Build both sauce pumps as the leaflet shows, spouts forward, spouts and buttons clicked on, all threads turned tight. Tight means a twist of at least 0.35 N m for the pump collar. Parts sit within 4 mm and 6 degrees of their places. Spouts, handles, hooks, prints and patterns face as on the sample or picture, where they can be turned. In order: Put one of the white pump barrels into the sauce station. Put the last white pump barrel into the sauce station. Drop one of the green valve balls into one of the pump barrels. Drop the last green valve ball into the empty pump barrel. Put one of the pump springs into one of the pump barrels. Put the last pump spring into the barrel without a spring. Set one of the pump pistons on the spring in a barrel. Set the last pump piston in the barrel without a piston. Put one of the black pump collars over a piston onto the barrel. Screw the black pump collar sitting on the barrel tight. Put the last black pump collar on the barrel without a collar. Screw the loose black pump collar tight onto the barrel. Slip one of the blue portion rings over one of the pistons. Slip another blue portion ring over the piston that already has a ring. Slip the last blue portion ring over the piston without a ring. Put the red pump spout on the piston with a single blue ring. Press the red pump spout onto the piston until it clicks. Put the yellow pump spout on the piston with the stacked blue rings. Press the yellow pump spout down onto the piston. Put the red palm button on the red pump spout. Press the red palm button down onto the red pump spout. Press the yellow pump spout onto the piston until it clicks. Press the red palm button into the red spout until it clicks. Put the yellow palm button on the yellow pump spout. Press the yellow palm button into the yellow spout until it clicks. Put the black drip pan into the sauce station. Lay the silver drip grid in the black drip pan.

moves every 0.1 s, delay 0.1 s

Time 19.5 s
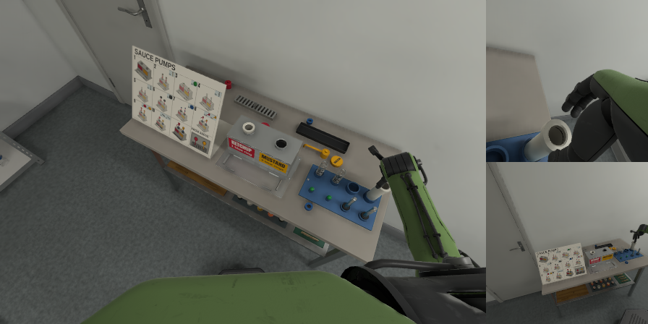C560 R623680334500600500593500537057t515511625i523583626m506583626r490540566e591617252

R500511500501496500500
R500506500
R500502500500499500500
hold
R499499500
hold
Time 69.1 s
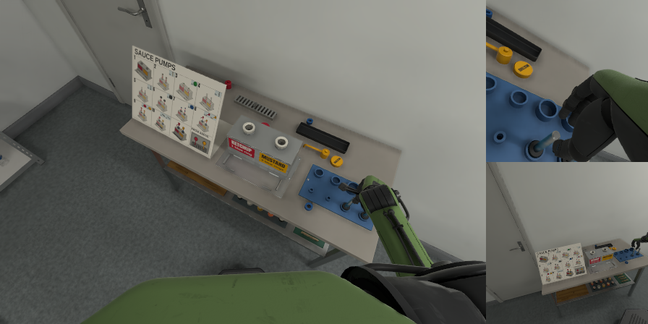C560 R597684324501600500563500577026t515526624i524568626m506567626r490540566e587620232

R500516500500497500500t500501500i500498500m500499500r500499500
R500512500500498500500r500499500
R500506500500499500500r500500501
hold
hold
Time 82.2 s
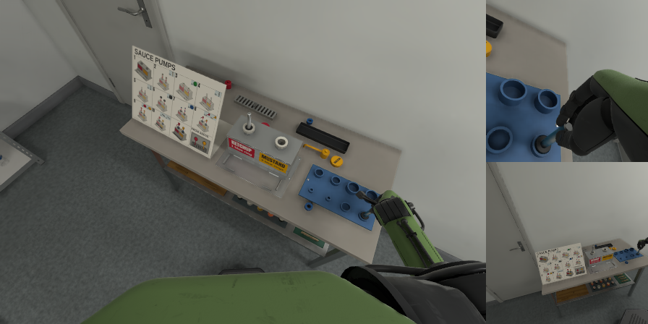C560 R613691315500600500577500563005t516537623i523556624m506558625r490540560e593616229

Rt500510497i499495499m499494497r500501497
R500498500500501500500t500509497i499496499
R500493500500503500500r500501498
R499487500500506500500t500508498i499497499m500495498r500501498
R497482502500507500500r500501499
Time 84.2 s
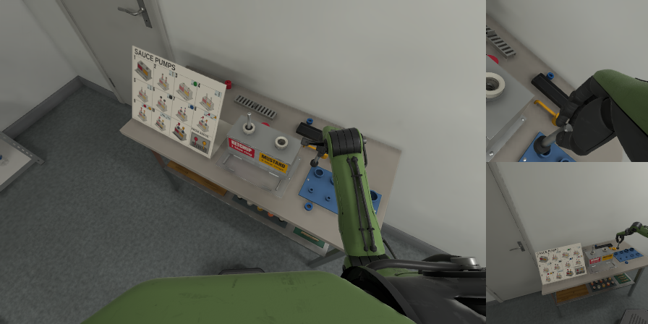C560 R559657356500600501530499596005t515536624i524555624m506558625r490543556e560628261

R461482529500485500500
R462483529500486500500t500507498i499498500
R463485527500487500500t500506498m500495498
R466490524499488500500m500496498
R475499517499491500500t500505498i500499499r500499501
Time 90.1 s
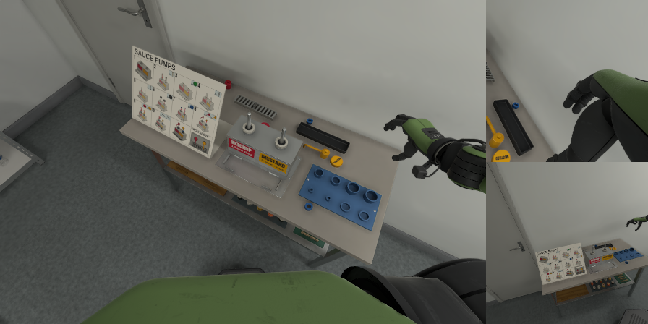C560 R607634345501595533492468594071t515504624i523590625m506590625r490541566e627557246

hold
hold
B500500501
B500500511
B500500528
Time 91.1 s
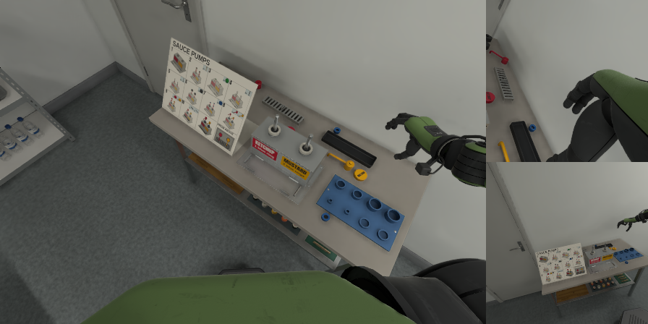C560 R607634345501595532492468594071t515504624i523590625m506590625r490541566e627557247

B500500544
B500500528
R501500499 B500500511
R502500499 B504500504
B512500507
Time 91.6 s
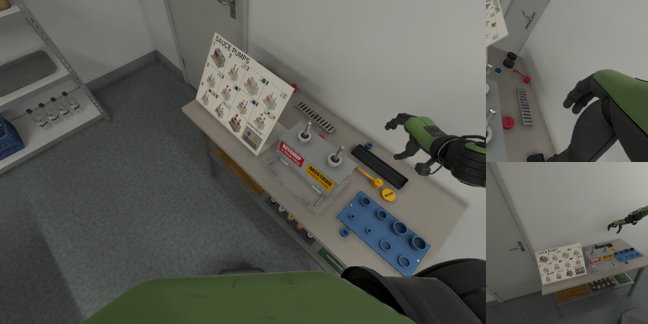C560 R608634345501595532492468594071t515504624i523590625m506590625r490541566e627557247

B520500514
B527500520
R498501505 B534501526
B541501531
B547501534
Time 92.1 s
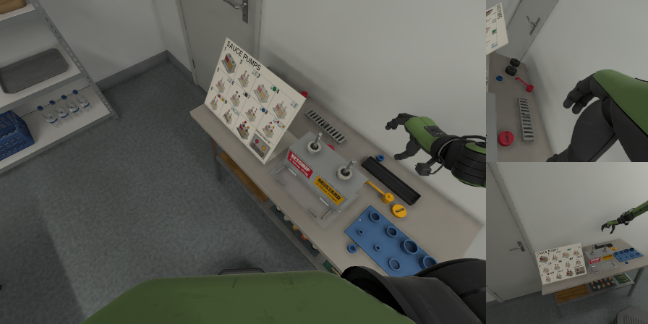C560 R608634345500595532492468594071t515504624i523590625m506590625r490541566e627557247

B553502538
B558502544
B562503546
B565503548
B568503549
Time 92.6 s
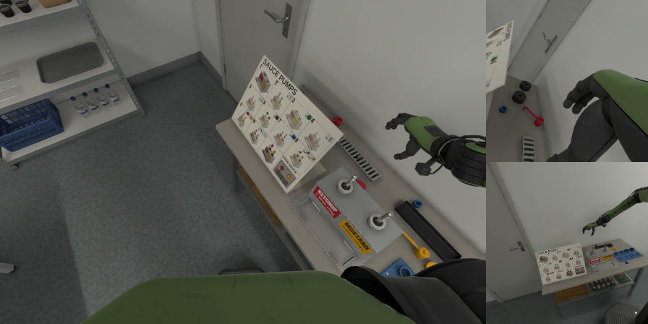C560 R607634345500595532492468594071t515504624i523590625m506590625r490541566e626557247

B570503550
B570503552
B570504552
B570504551
R498499500 B568503548
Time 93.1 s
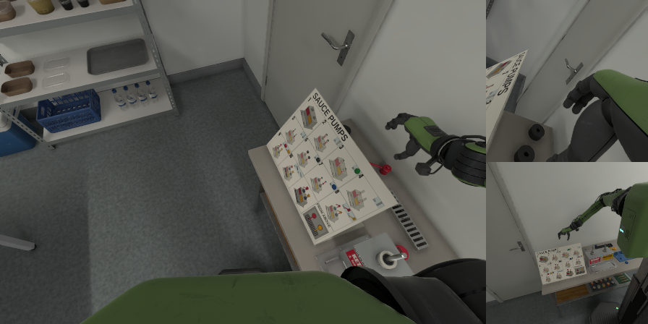C560 R607634345500595532492468594071t515504624i523590625m506590625r490541566e626557253

B566503546
B562503546
B558503543
B553502538
B547502533
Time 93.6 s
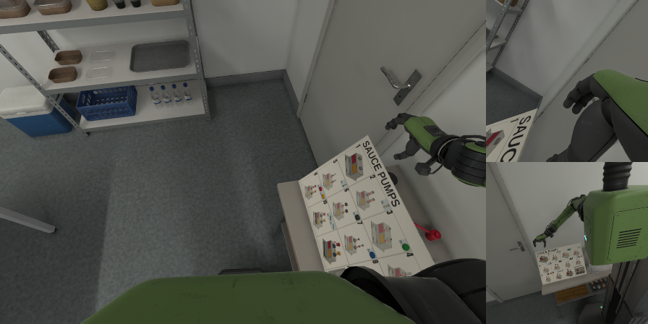C560 R607634345501595532492468595071t515504624i523590625m506590625r490541566e627556246

B541502530
R500499497 B535501525
B528501518
B520501514
R501499498 B512501510
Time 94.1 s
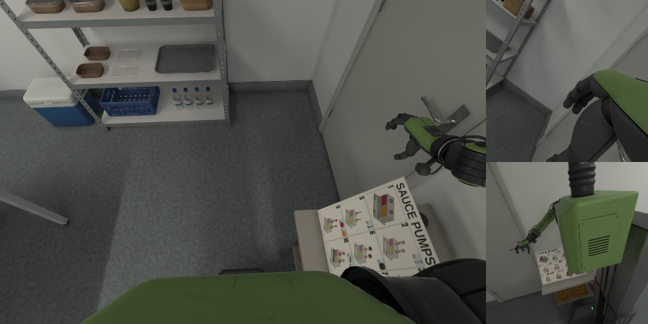C560 R607634344501595532492468595071t515504624i523590625m506590625r490541566e627556247

hold
hold
hold
hold
hold
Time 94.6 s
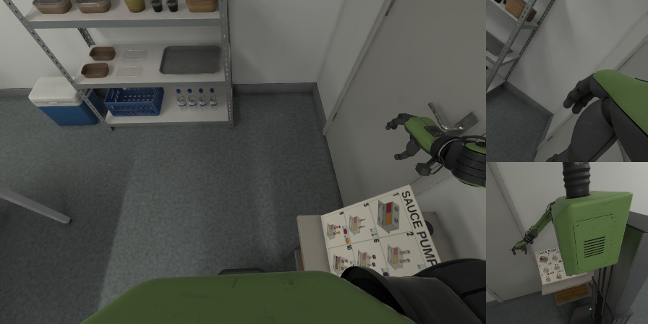C560 R608634345501595532492468594071t515504624i523590625m506590625r490541566e627557247

hold
hold
hold
hold
hold
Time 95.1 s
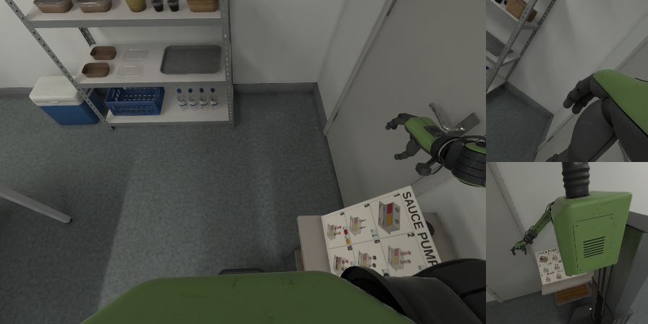C560 R608634345501595532492468594071t515504624i523590625m506590625r490541566e627557247

B500500500
R500504500e500504500
R500511500e500511500
R500518500e500519500
R500524501e500526497
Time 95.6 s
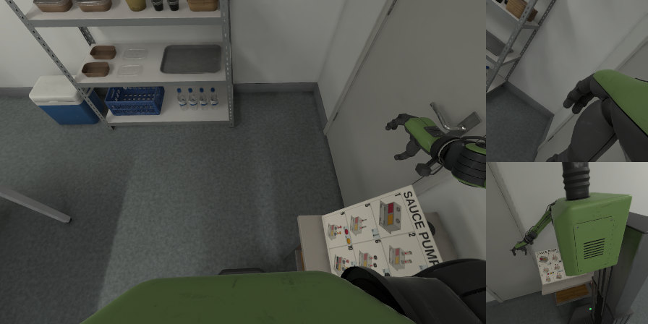C560 R608634345501595532492468594071t515504624i523590625m506590625r490541566e627558247

R499527501e499529495
R499527501e499528496
R499525502e500525498
R499523502e500522500
R499522503e500521501
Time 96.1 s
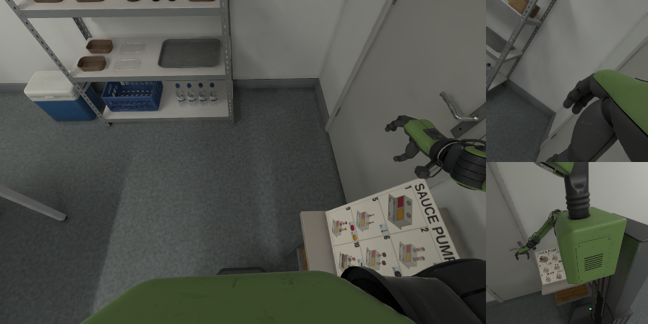C560 R608635344500594533492467594071t515504624i523590625m506590625r490541566e627559245

R499523503e500522500
R499521502e500519502
R499515502e501512505
R499507502e500504504
hold
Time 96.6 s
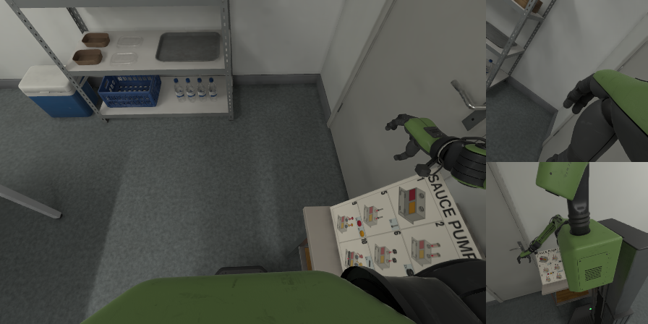C560 R608633345501595532492468594071t515504624i523590625m506590625r490541566e627557247

R500500499
hold
hold
R507503498497498501500
R515507495493496502500
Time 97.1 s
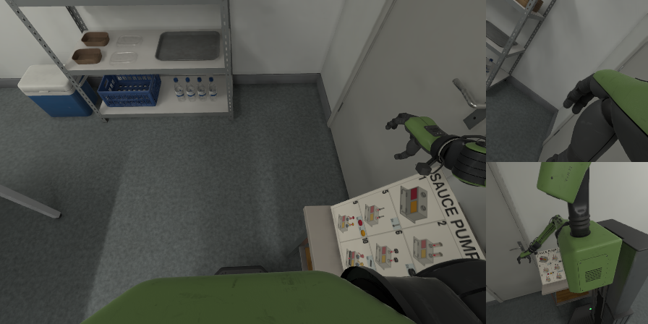C560 R608633345501595532492468594071t515504624i523590625m506590625r490541566e627557247

R524512491490494502500
R532516484488492503500
R535518476488492503500
R535519470489492502500
R532521465492494501500
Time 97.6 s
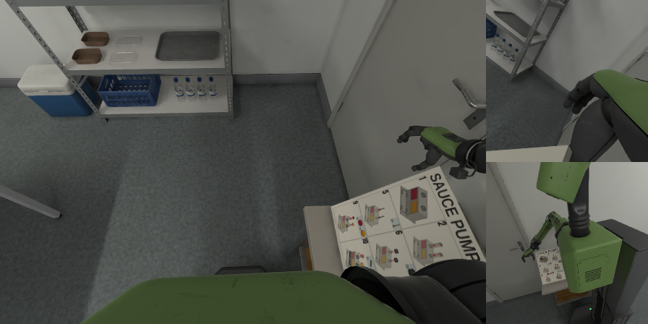C560 R623642335493599512481487597071t515504624i523590625m506590625r490541566e626549254

R528523462494496501500
R524524459495497500500
R521524458497497498500
R520524458498497497500
R520522457498497498500
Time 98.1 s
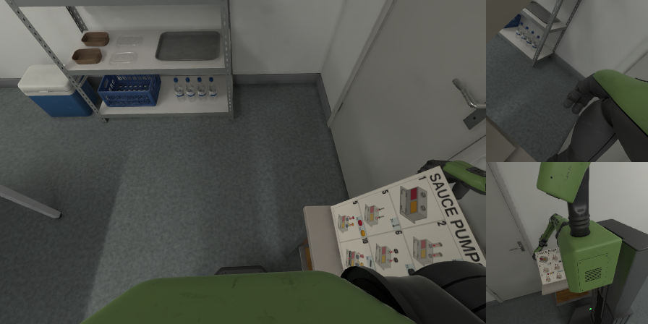C560 R636654316492600503474495596071t515504624i523590625m506590625r490541566e627554248

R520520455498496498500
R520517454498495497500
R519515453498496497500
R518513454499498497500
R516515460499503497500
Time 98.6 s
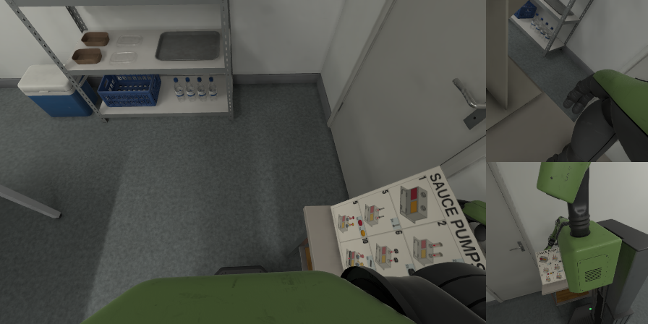C560 R647664291496600500467499594071t515504624i523590625m506590625r490541566e626562237

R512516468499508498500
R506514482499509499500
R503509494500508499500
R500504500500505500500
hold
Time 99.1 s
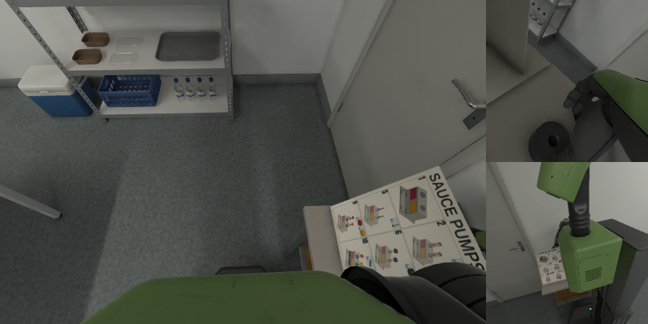C560 R653671276499600499479501598071t515504624i523590625m506590625r490541566e624568228

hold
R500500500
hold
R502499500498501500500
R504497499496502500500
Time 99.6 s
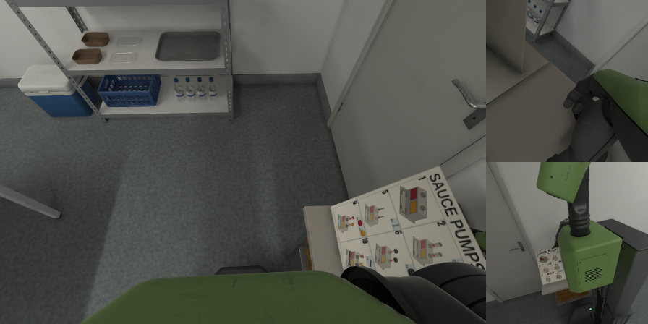C560 R653672276499600499479501598071t515504624i523590625m506590625r490541566e624568228

R505496498495503500500
R504497498494503500500
R502498499496502500500
R501499500
hold
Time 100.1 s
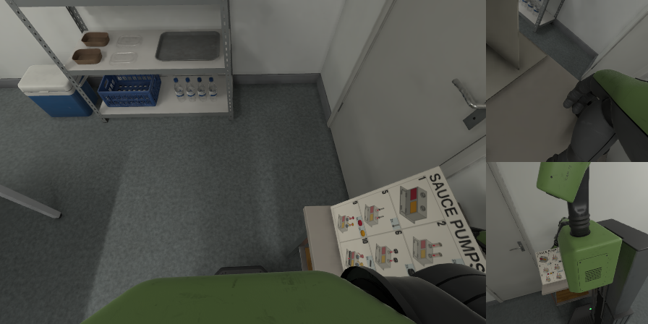C560 R655670275499600491484509598071t515504624i523590625m506590625r490541566e625564231

hold
hold
B506500499
B520500497
B536500493
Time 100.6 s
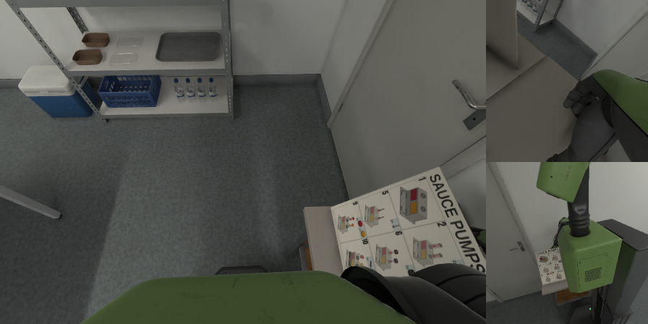C560 R655670276499600492484508598071t515504624i523590625m506590625r490541566e625564233

B545499490
B546499490
B539500493
B525500496
hold
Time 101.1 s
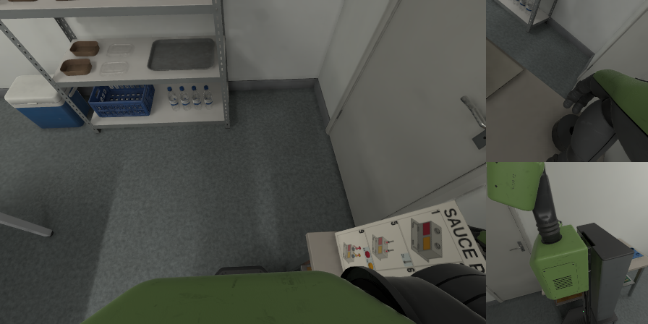C560 R655670275499600490484509598071t515504624i523590625m506590625r490541566e625564229

hold
hold
hold
hold
hold
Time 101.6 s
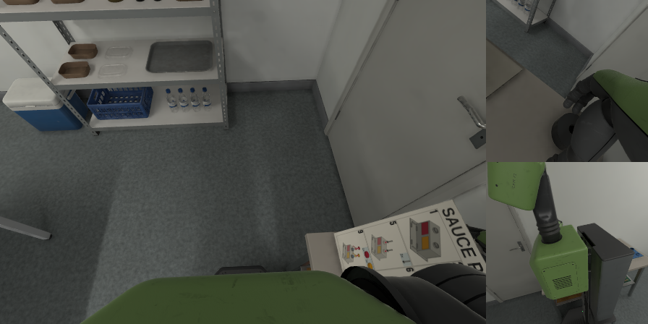C560 R655670275499600491484509598071t515504624i523590625m506590625r490541566e625564231

hold
hold
hold
hold
R498502493502499502500
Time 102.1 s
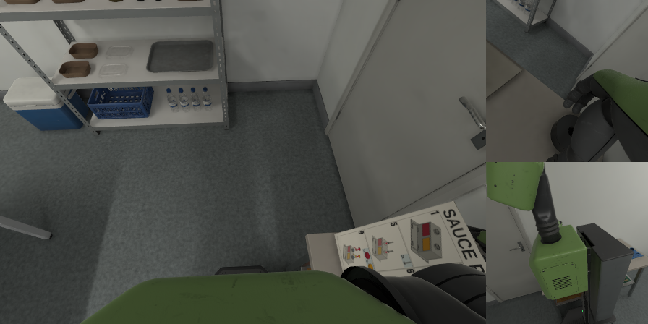C560 R655670275499600491484509598071t515504624i523590625m506590625r490541566e625564231

R495504484504499504500
R490511479505501504500
R491515480505503502500
R511503486503504500500
R533488492501506497500
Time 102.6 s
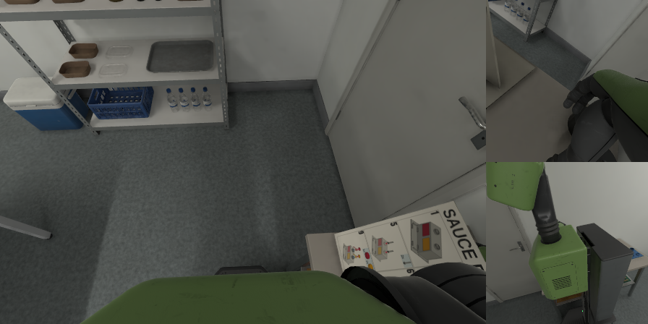C560 R655674267495600499487501599071t515504624i523590625m506590625r490541566e623571223

R537487497500509496500
R528493498500512497500
R516500498500511498500
R506504499500508499500
hold
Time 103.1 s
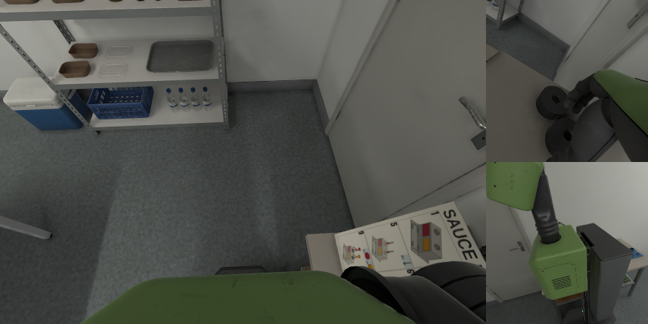C560 R667671265499600499503501600071t515504624i523590625m506590625r490541566e622572224

hold
R500501500
hold
R500500500500501499500
R503502503500501497500
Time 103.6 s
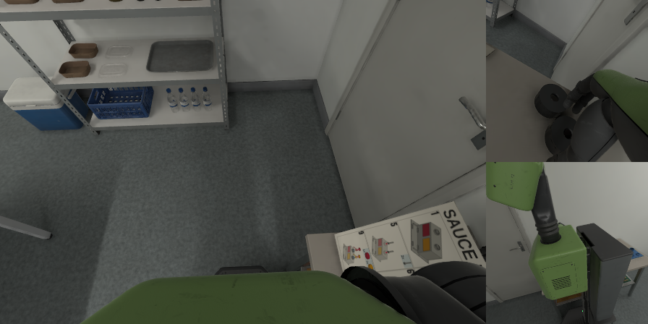C560 R667672265499600499506501600071t515504624i523590625m506590625r490541566e622573223

R506505506501502495500
R509508509502504493500
R511509509503505492500
R508510507502508494500
R504512503501510496500
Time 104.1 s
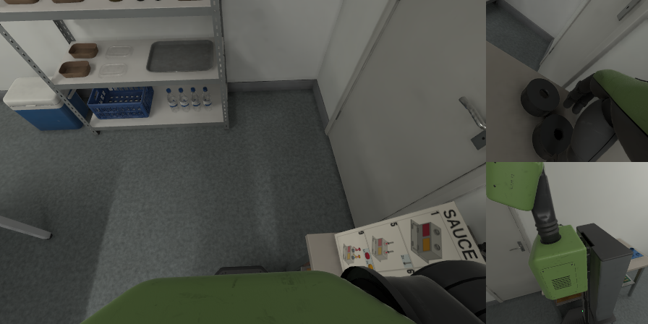C560 R672675269510599502512497599071t515504624i523590625m506590625r490541566e621577223

R501511502501509498500
R500510501501509499500
R500507500500507500500
R500506499500506500500
R500505500500505500500
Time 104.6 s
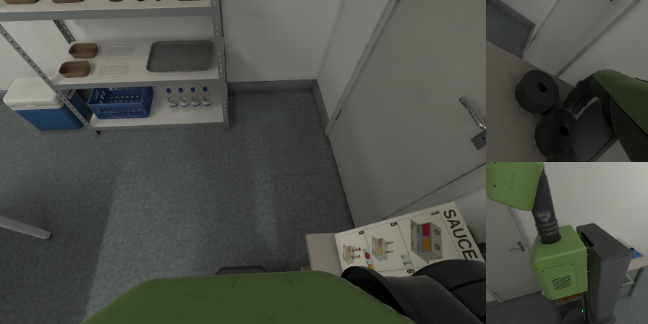C560 R673681269513599501529495596071t515504624i523590625m506590625r490541566e618582221

R499505501500504499500
hold
R500501500500501500500
hold
hold
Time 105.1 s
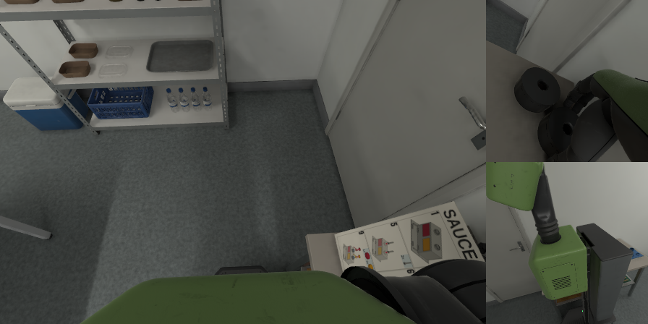C560 R673682270513599500533495594071t515504624i523590625m506590625r490541566e618583221

Rt500505500i500495500m500496500
Rt500506500i500494500m500495500
Ri500494500m500495500
Rt500505500i500496500m500495500
Rt500509500i500495500m500496500
Rt501520498i500490500m500491499r500500497
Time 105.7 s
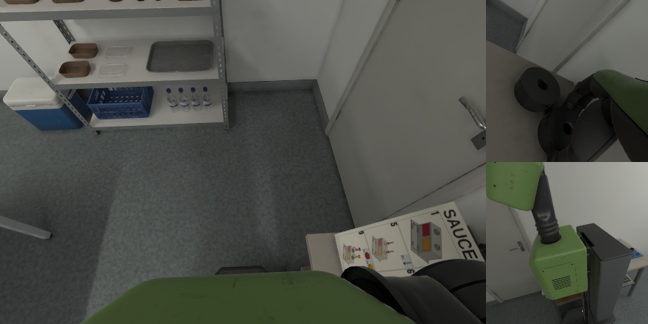C560 R673682269513599500533495594059t516509624i523584625m506584625r490541566e618583221

Rt501522497i499489499m500490498
Rt501519497i499489499r500500497
Rt500514498i499491499m500492499r500500497
Rt500510499i500493500m500495500
Rt500507500i500495500m500496500r500500497
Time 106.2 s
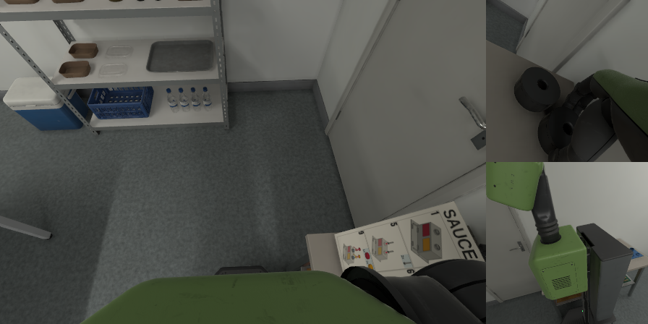C560 R673682269513599500533495594055t515512624i524582625m506582625r490541561e618583221

Rt501506500i500496500m500497500r500501497
R500499500500499500500t501505500i499497500m500498500
R500497500500496500500t501504500i499498500m500499500r500501500
R500493500500493500500r500500502
R500489502500491500500
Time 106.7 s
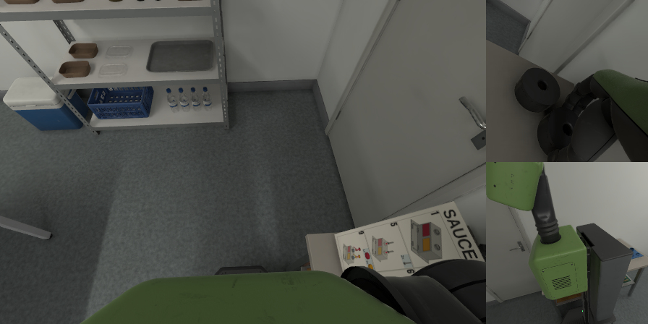C560 R673681269513599501529495596057t516510625i524582626m506583625r490542559e618583221

R499485506499490501500t500507500i500497500m500498500
R494478520499489502500t500508500i500496500m500497500
R489474535498490504500m500497499r500500499
R482476544498493504500r500501498
R477481545498497504500
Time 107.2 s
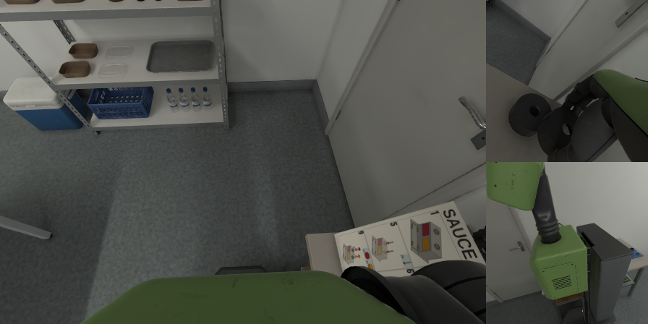C560 R669671280509600501511498599056t515511625i524582626m506583625r490542560e622573226

R473484545499499504500
R471486543500500503500r500500499
R470486543501501503500t501508499
R470485543502502502500i499495499
R472483543504502501500
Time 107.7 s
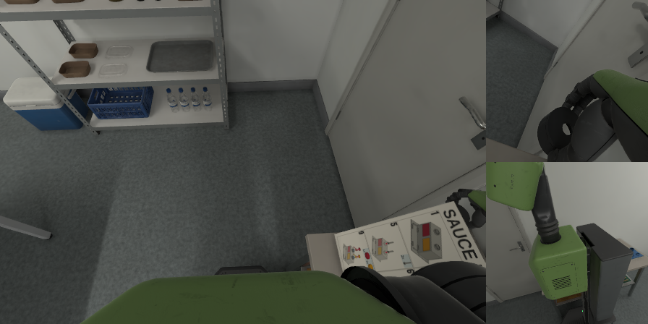C560 R654663305503600500511499599056t516511625i524582626m506583625r490542558e626561239

R473481542506502500500
R474478541508503500500t500506500i500497500
R476475540508503499500t500505500m500498500r500500501
R476473539508503499500t500504500r500499502
R476471537509504499500t500505500
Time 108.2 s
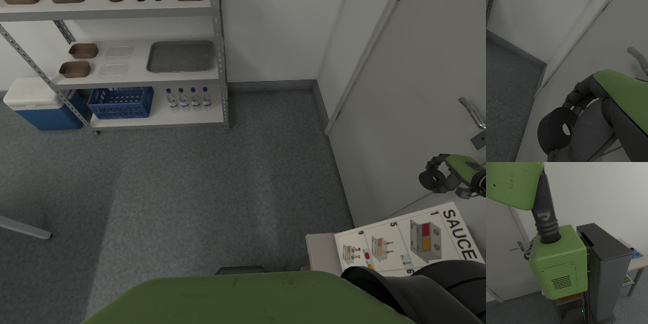C560 R639650330504599514517486598057t516511624i524582625m506583625r490542559e627555248

R475471533509504498500t500506500
R475471527508504498500t500507500
R479477519506503499500i499496500m500497500
R485485511504502499500t500507500r500501499
R492492505
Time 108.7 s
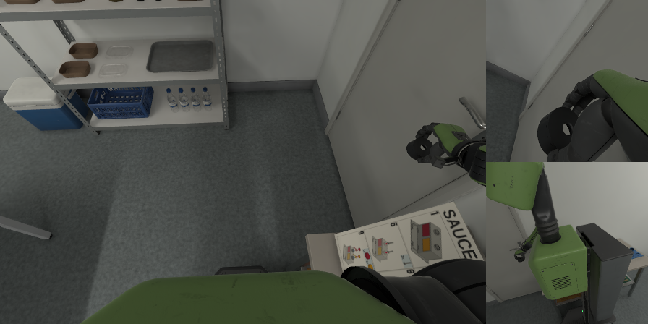C560 R628637343508597525522474594056t516511625i523582625m506583625r490541559e627552250

Ri500496500
R500500500
hold
hold
B496500496
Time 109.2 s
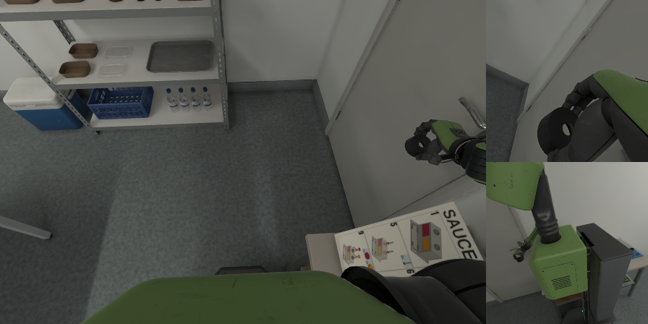C560 R627636343509596526522473594056t515511625i524582625m506582625r490542559e627552250

B489500490
B481500482
B474501474
B467501466
R500499498 B461501462
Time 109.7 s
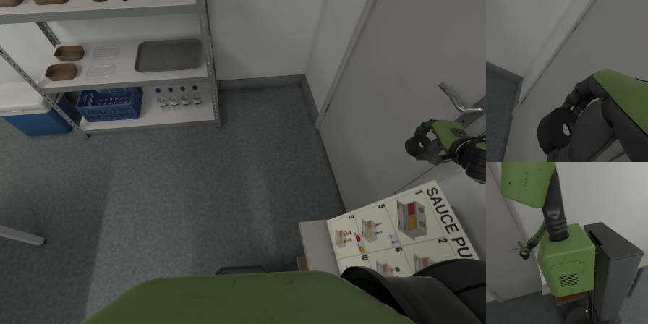C560 R627636343509596525522473594056t515511625i524582625m506582625r490542559e626551254

B455502456
B449502449
R500499498 B444503445
R500499498 B439503440
R500499498500501500500 B435504436
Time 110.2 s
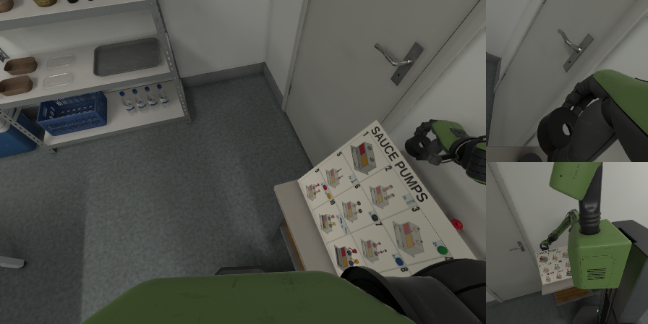C560 R627636343508596526522473594056t515511625i524582625m506582625r490542559e627552250

B433504434
B431504432
B429505431
B429505430
B430505431
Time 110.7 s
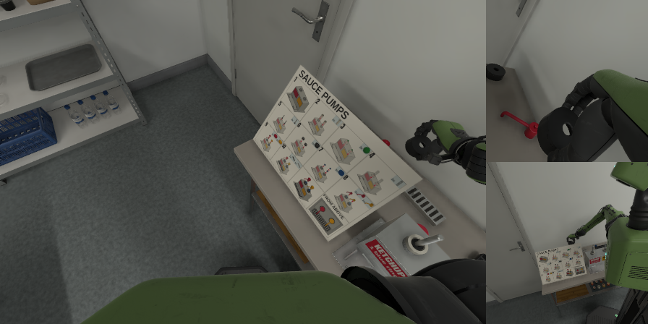C560 R627636343508596525523473594056t515511625i524582625m506582625r490542559e626551250

B431505434
B433505435
B436504438
B439504442
B443504445
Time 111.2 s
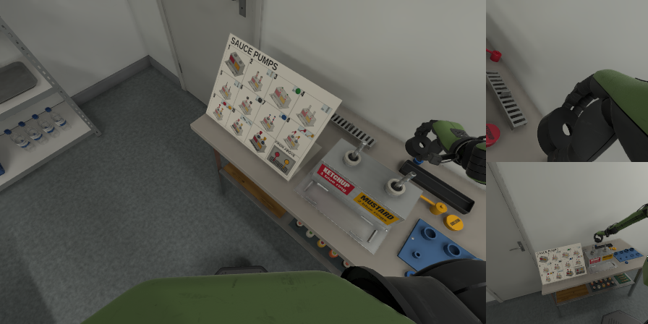C560 R627636343508596526523473594056t515511625i524582625m506582625r490542559e626552257

B449503450
B455503457
R498500503 B460502463
B467502469
Rt501507499 B474501476
